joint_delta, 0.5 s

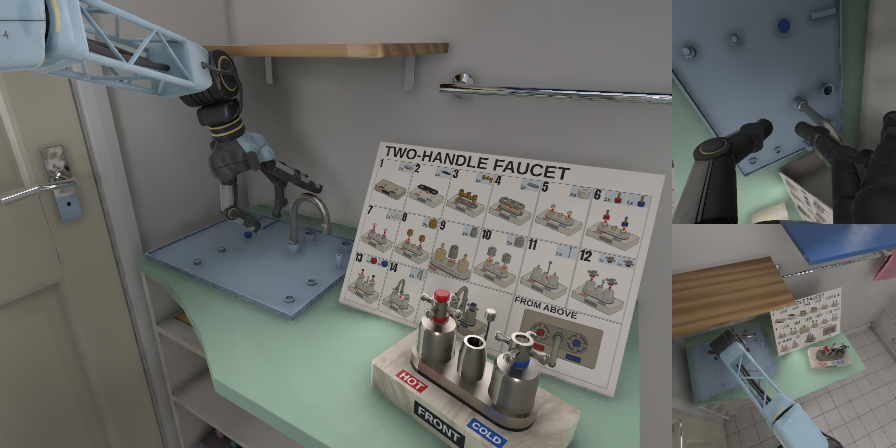R joints -10 19 11 85 -16 62 40, 767 189 936, 29 -8 -95, 92 -24 30, 30, tips 0 -28 176, 30 124 157, 0 25 178, -30 118 163. Torso joints 171. Camera 249 -393 1250, 72 56 -40, 61 -79 -1

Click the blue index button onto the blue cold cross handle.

R426642470321560616511500t500500500i500500500m500499500r500507493
